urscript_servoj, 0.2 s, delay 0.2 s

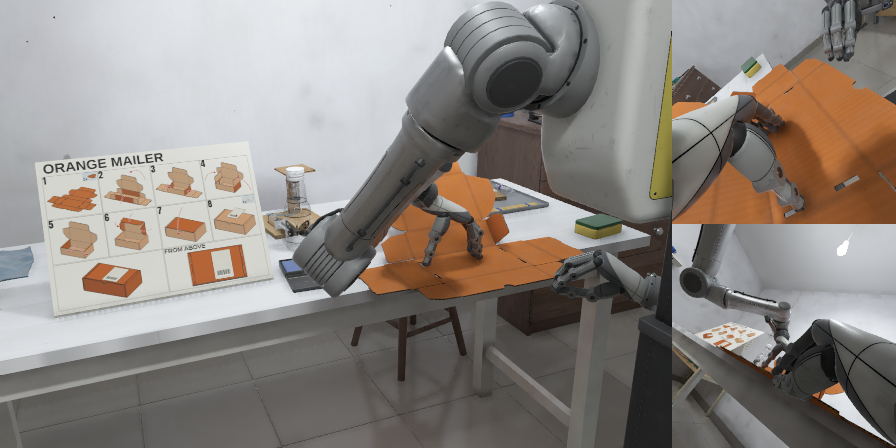R joints -34 17 -11 116 130 -46 -119, 314 -91 752, 62 66 -42, 28 32 91, 0, tips 18 45 133, 25 56 135, 7 54 135, -11 55 131. L joints 27 28 -42 112 60 -75 -31, 502 37 767, 0 -1 -100, 0 100 -1, 101, tips 9 8 134, 25 -110 136, 6 -109 135, -11 -110 131. Torso joints 719. Base. Camera -555 670 1263, 89 -31 -32, -34 -94 -3
servoj([-0.6012, 0.3026, -0.1843, 2.0163, 2.2613, -0.8111, -2.0699]) # right
rq_move(255) # right
set_thumb([0.018, 0.045, 0.133]) # right
set_index([0.025, 0.056, 0.135]) # right
set_middle([0.007, 0.054, 0.135]) # right
set_ring([-0.011, 0.055, 0.131]) # right
servoj([0.4756, 0.4887, -0.7378, 1.9523, 1.0515, -1.3176, -0.5379]) # left
rq_move(6) # left
set_thumb([0.009, 0.008, 0.134]) # left
set_index([0.025, -0.110, 0.136]) # left
set_middle([0.006, -0.109, 0.135]) # left
set_ring([-0.011, -0.110, 0.131]) # left
set_torso([0.719])
set_base([0.000, 0.000, 0.0000])

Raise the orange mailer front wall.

servoj([-0.5280, 0.0229, -0.1162, 1.5926, 2.3920, -1.1381, -2.4227]) # right
rq_move(254) # right
set_index([0.025, 0.054, 0.135]) # right
set_middle([0.007, 0.053, 0.134]) # right
set_ring([-0.011, 0.054, 0.131]) # right
servoj([0.4729, 0.4836, -0.7467, 1.9299, 1.0461, -1.3100, -0.5497]) # left
set_index([0.024, -0.110, 0.136]) # left
set_middle([0.006, -0.110, 0.135]) # left
set_base([0.000, 0.000, 0.0001])
